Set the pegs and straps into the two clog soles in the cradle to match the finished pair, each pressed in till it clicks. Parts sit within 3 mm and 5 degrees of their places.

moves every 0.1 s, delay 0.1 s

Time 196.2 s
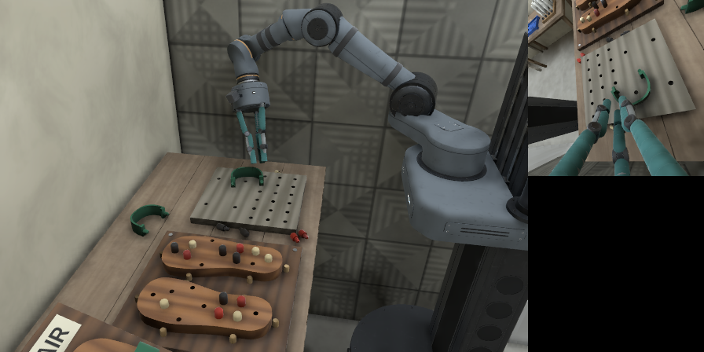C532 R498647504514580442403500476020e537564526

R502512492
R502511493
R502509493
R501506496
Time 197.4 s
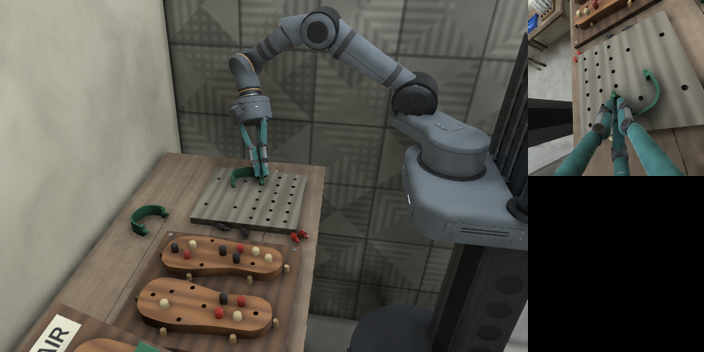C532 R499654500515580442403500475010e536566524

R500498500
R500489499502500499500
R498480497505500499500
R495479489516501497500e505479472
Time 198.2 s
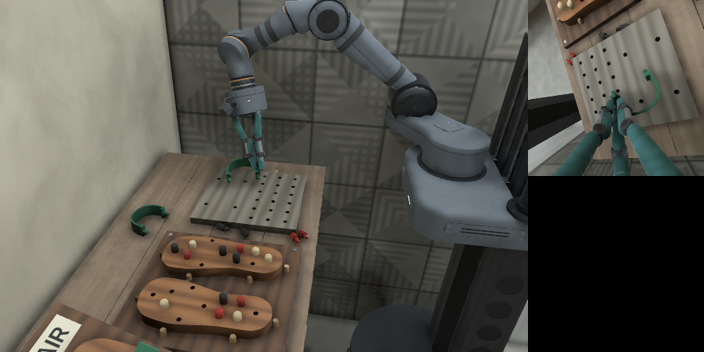C532 R496645493518594471403513481009e537555507

R488501476535504497500
R488501476535504499500
R488501476535504500500
R488502477534503500500
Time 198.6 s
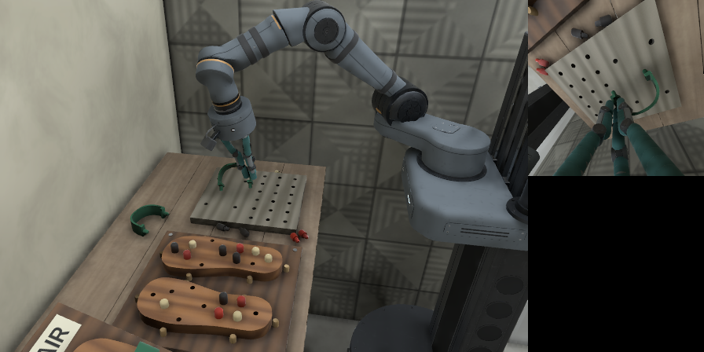C532 R491645484522596514403523495009e528556481

R488504477534503500500
R487507475532502500500
R488509475529502501500
R490510479522501502500
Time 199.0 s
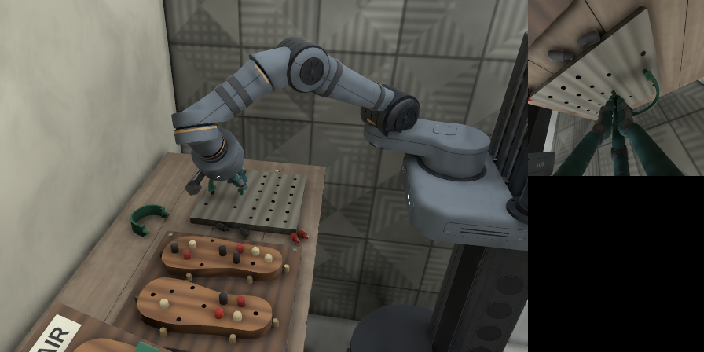C532 R486646474524579557403521512009e516569452

R493509484515500501500
R496506493507500500500
R499503498
hold
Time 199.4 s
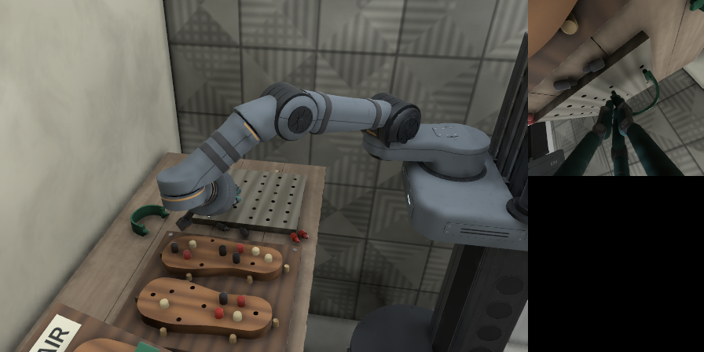C532 R482650466525559577403515519009e510582435

hold
hold
hold
R500502501501500501500
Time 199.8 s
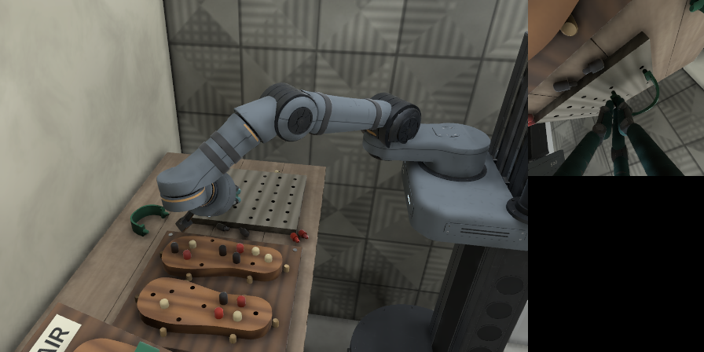C532 R482650466525559577403516519009e510582435

R501504501502501502500
R501505501
R500505500
R500505500
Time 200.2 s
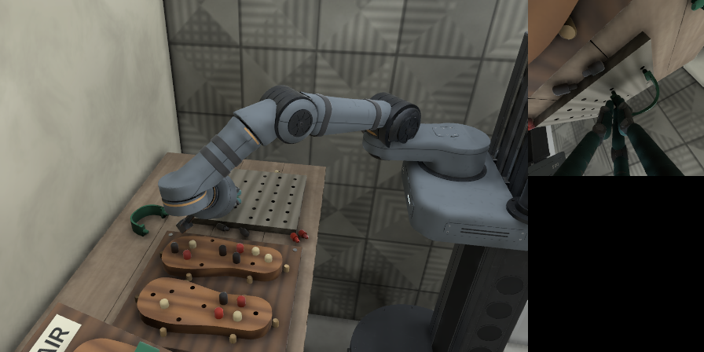C532 R482651466524558578403513520009e510583435

R500506500
R500506500
R500507500
R500506500
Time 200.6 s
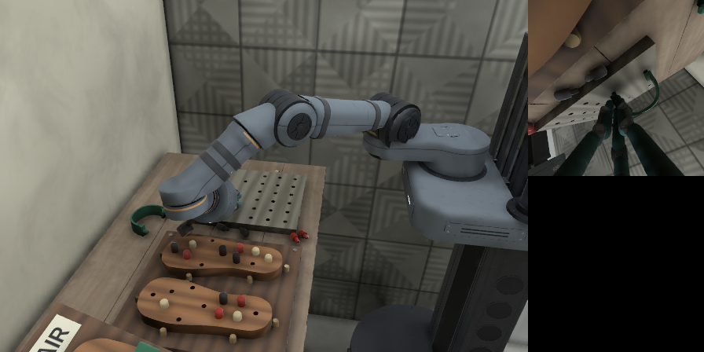C532 R482654466524558578403514520009e510585435

R500505500
R500505500
R500500500
hold
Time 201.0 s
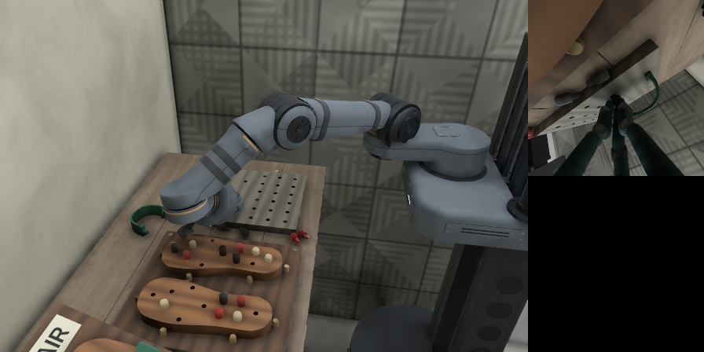C532 R482655466524558578403513520009e510586434

hold
hold
hold
hold
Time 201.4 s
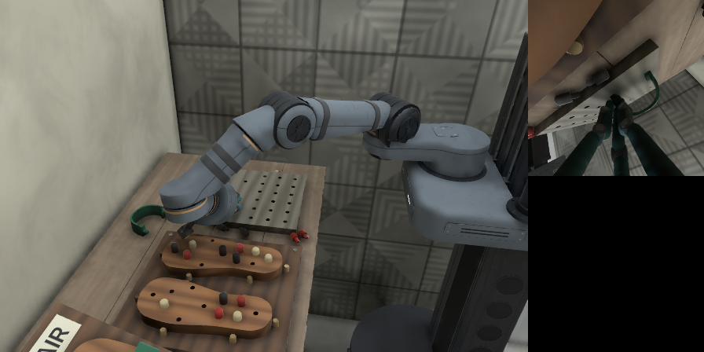C532 R482655466524558577403514520009e510586435

R500500500500500500511
hold
hold
hold
hold
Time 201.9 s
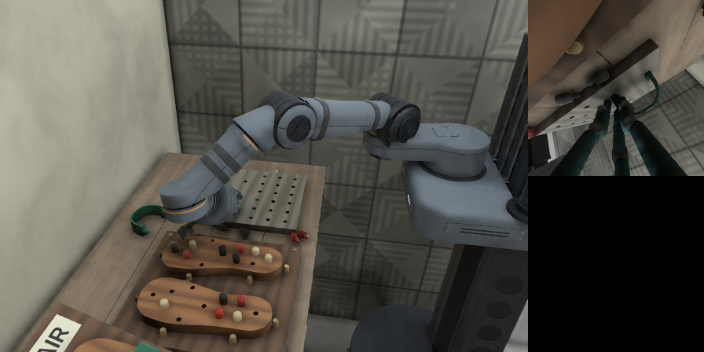C532 R482655466524558577403514520020e510586435

R499498497
R497494492
R497492489
R497493490
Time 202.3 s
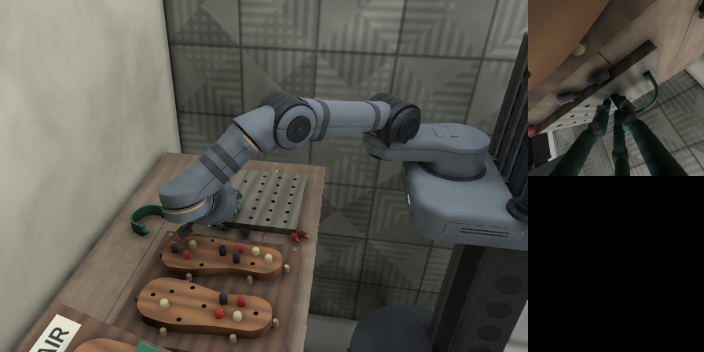C532 R481654464524558577403513520020e510586433

R498488495
R499481498
R502476499498499500500
R504473497493497499500
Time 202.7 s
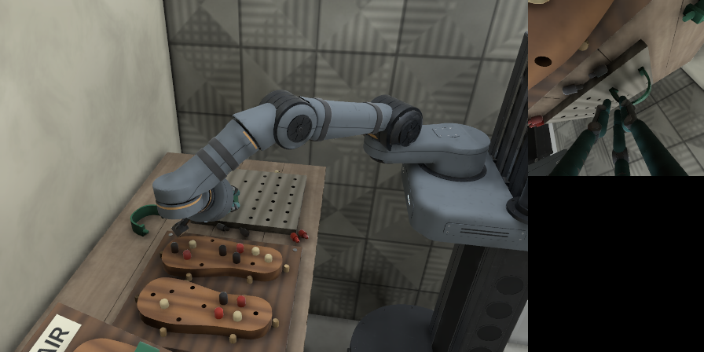C532 R480648462524559577403514520020e510583431

R509479494483493498500
R516490489473489497540
R520498488467485498540
R521502486465483500540
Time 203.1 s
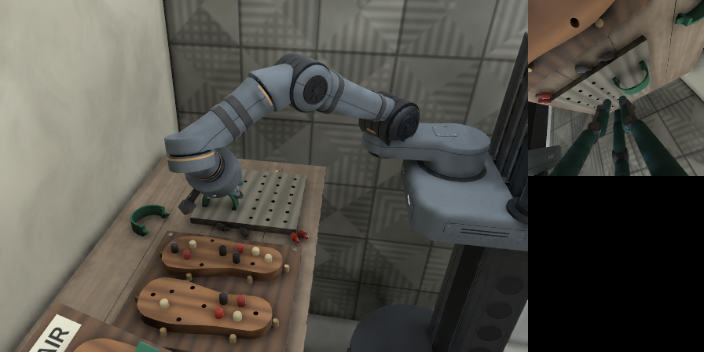C532 R483640459519571568402518510020e518566441

R519513488467484501540
R517528493472485502540
R512536497481490502540
R507536501489495501540e509508520
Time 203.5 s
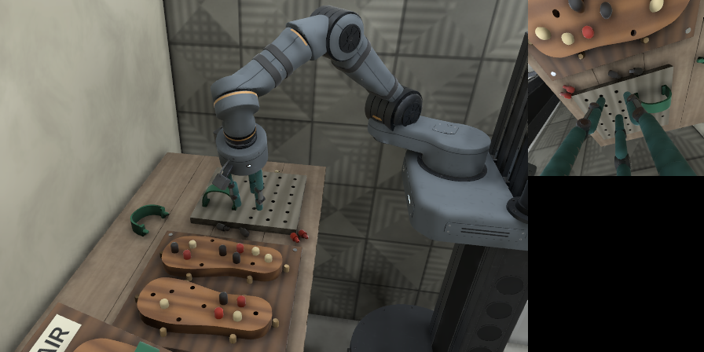C532 R492646454505596527404512473048e535553463

R503529502495499500533
R501520503498500500500
R501511505
R502505509
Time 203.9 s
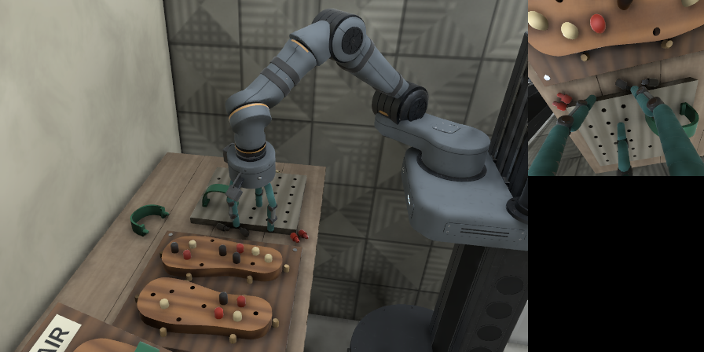C532 R494658455503598518406508468084e536556468

R502500513
R502500516
R503500517
R503499516
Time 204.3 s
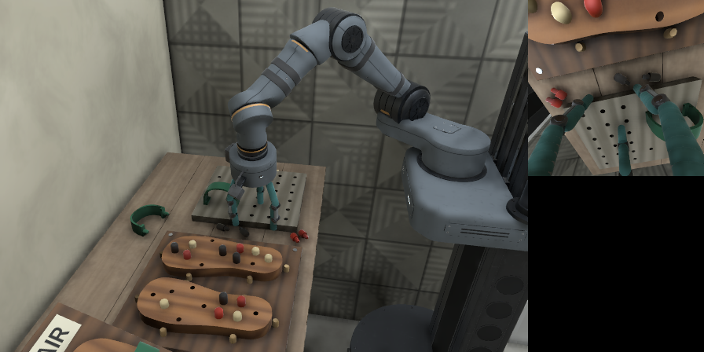C532 R495659458503598517406508468090e537556471

R502490510
R500479500
R499474495
R499477494
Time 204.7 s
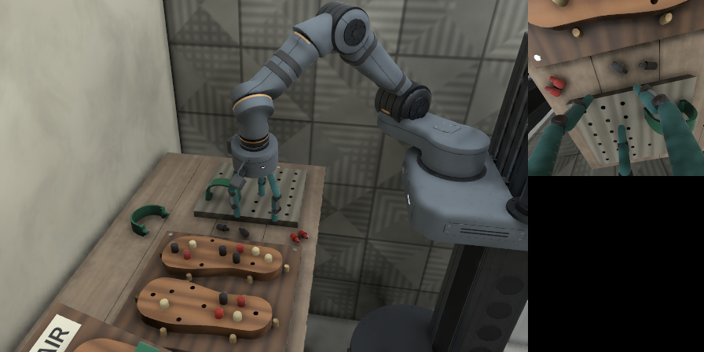C532 R496657463503599517406508468090e539553473

R499485497
hold
hold
hold
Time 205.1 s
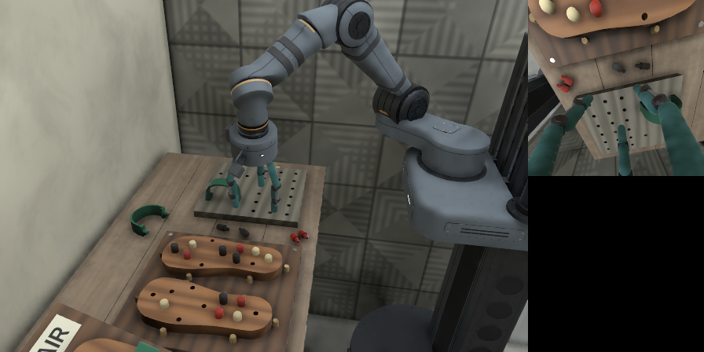C532 R495648461503598517406508468090e540550473

hold
R494497498498489498500
R486493496496477497460
R478492494495465496460
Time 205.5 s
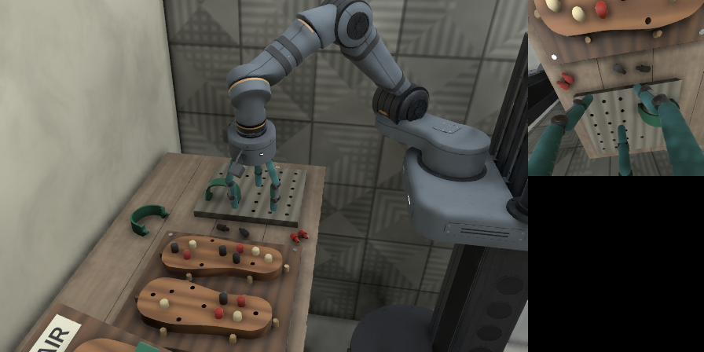C532 R495648461503599517408509462090e540550473

R475493493494456495460
R473496492493451496460
R473500492493450497460
R473507492494454499464
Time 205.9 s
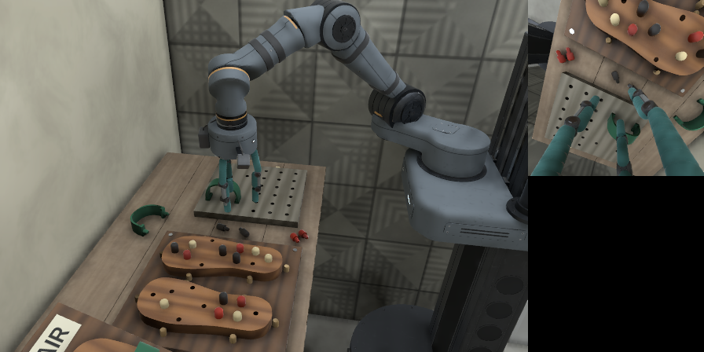C532 R483645457501600508455508411062e534552473

R473513492494458500500
R478516494496470500500
R485515496498483501500
R493510497499492501500
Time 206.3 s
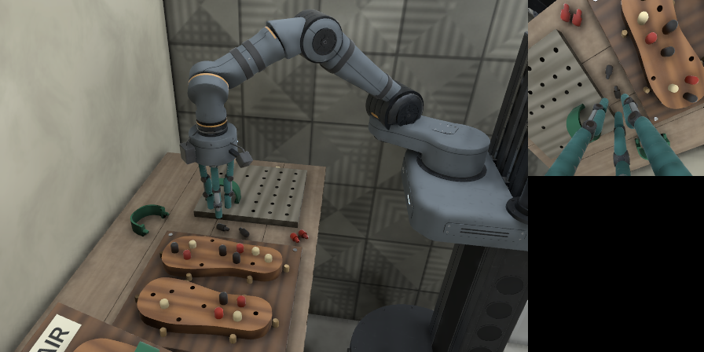C532 R473650455501600501507501400030e526557472

hold
hold
hold
hold
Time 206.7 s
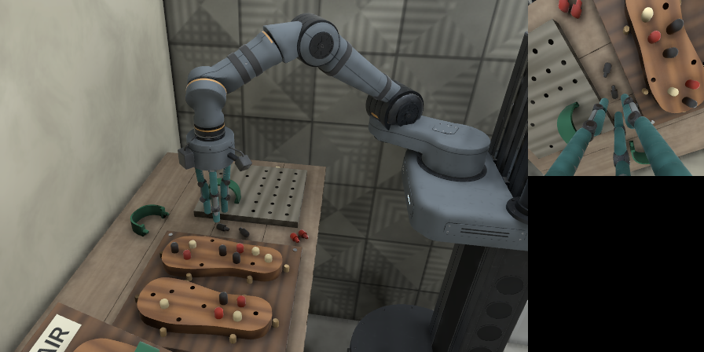C532 R471652454500600501511501401030e524559471

R500511501500503500500
R500522501500505500500e497514502
R499524501e496513501
R500517501e497507500
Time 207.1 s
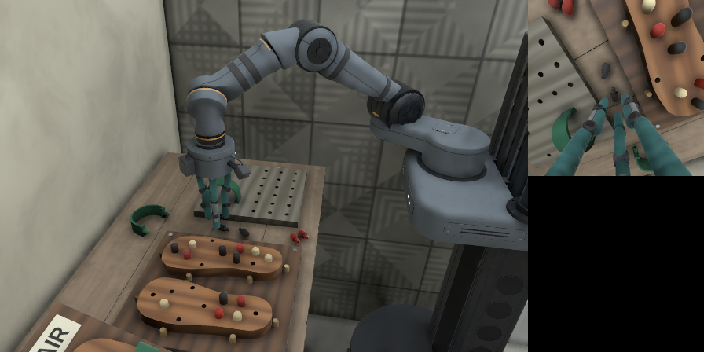C532 R472658455500600501507501400030e523562472

R500509500e498504500
R500503500500500500487
hold
hold
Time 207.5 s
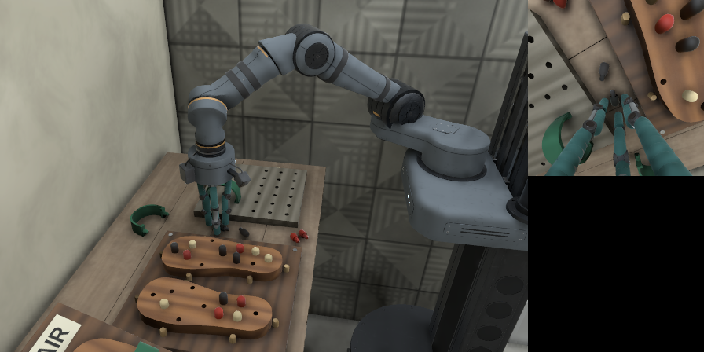C532 R471662455500600501507501400029e522564472

hold
hold
hold
R500498500
R500488499500501500500
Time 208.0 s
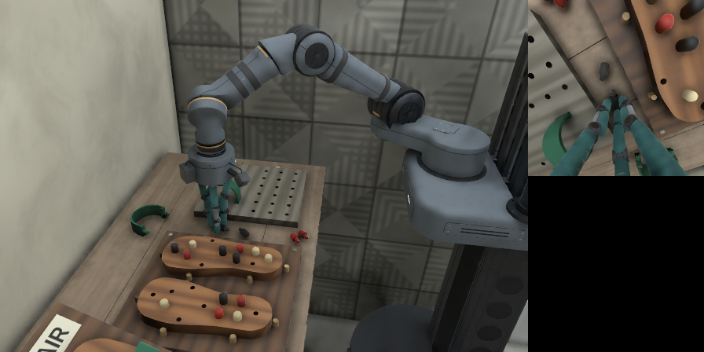C532 R471662455500600501507501400019e522564472

R501476498501504500500
R504466494506516499500
R508465489511529498500
R509477484515538499500
